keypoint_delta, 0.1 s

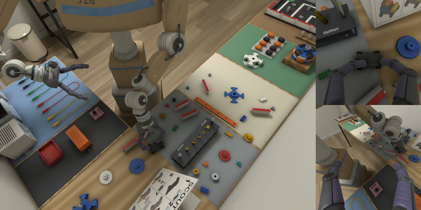R -348 626 507, 82 55 16, 9 15 -98, 126, tips 0 -74 146, 0 74 147. L -77 845 310, 25 85 -47, -88 0 -48, 31, tips 0 36 135, 0 -12 130. Base. Camera 865, -7 85 52, 100 8 0

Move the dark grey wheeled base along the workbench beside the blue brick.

R500500500500500499500500499 L501501499504501503496500499t500500500i500505500 B500500500
